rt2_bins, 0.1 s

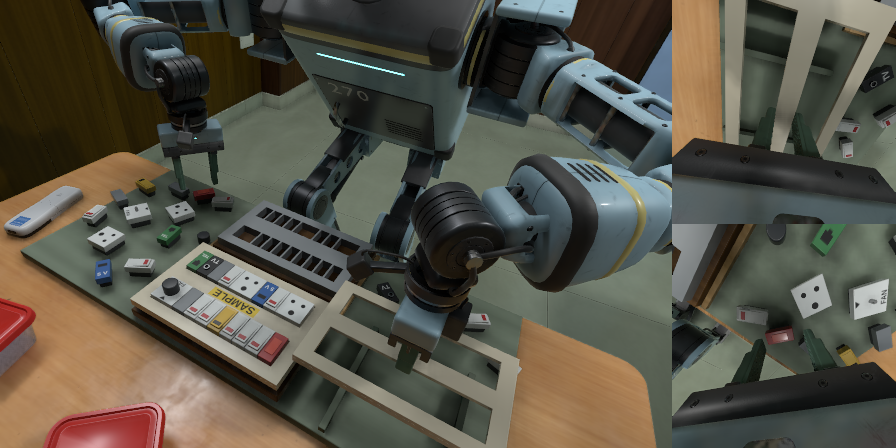R 396 -259 78, 0 0 -100, 81 -58 0, 54. L 564 263 96, 0 1 -100, -100 0 0, 25. Base. Camera 869 272 519, -72 -31 -62, -47 88 9

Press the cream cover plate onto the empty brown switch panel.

0 128 128 128 128 128 128 130 121 114 131 128 128 128 225 128 128 128
